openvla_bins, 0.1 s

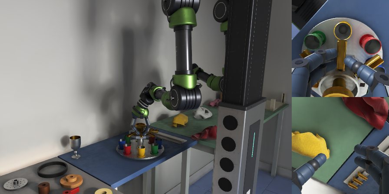R 288 34 1778, -1 98 21, -2 21 -98, 47, tips 0 -33 146, 12 31 147, -12 31 147. L -25 192 1399, 4 98 20, -100 4 -3, 10, tips 0 15 145, 12 -13 146, -12 -12 146. Base. Camera 1410, 1 -98 -21

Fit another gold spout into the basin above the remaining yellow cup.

128 128 128 128 128 128 96 128 128 128 128 128 128 128 128 128 128 128 128 128 128 128 0 128 128 128 128 128 128 128 128 128 128 128 128
